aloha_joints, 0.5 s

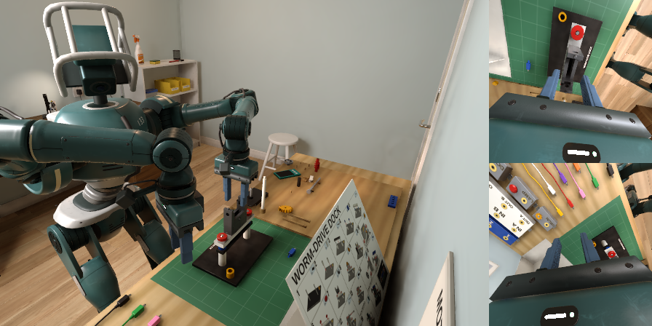R joints 126 31 -123 79 -57 85 152, 526 -202 239, 0 0 -100, -92 40 0, 38. L joints 107 23 -95 89 -75 92 -23, 472 70 194, 0 1 -100, -100 -3 0, 41. Torso joints 333. Base. Camera 859 -525 637, -47 77 -42, 85 53 3
[1.861, 0.409, -1.666, 1.562, -1.305, 1.603, -0.398, 0.37, 2.206, 0.533, -2.151, 1.379, -1.001, 1.481, 2.644, 0.34, 0.333, 0.000, 0.000, 0.000]

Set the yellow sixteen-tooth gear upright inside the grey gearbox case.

[1.872, 0.401, -1.658, 1.514, -1.299, 1.621, -0.409, 0.65, 2.205, 0.533, -2.151, 1.378, -1.001, 1.481, 2.644, 0.34, 0.333, 0.000, 0.000, 0.000]
